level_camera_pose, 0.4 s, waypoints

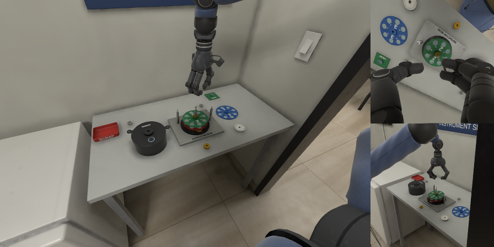R 72 352 604, 1 100 0, -62 1 -79, 36, tips 0 -30 159, 15 29 160, -15 28 160. Base. Head -13 43. Camera 570, 0 68 73, 100 0 0
R518588401501600500438501421036t500500500i500500500m500500500 B500500500 E500500

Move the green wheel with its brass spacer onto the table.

R513616398501600499439500421035m500501500
